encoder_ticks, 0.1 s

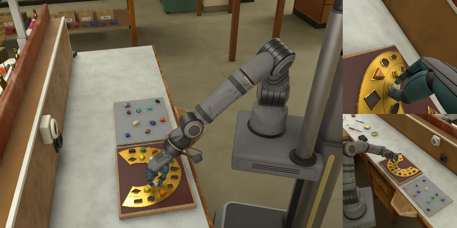R joints -90 33 -45 107 39 11 -16, 393 394 29, 9 2 -100, 79 60 9, 6, tips 13 27 105, 13 54 106, 5 37 57. Torso joints 532. Base. Camera 154 1106 808, 20 -79 -57, -97 -23 -3
1020,2418,1535,3263,2495,2172,1869,6,13,27,105,13,54,106,5,37,57,532,0,0,2048

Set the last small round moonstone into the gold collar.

1013,2427,1500,3220,2477,2265,1891,13,13,21,105,13,57,106,5,37,59,532,0,0,2048
